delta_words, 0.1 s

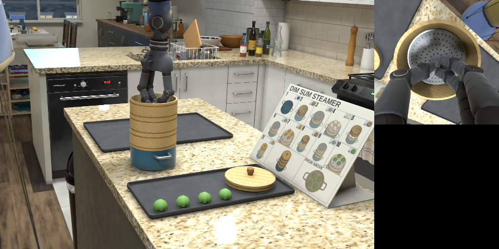R -93 370 1446, -5 100 0, -82 -4 57, 0, tips 0 -13 177, 15 14 179, -15 7 177. Base. Camera 583, 1 29 96, 100 -3 0

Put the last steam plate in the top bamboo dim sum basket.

R right 0 close 1t500501500i500499500m500500500 B500500500
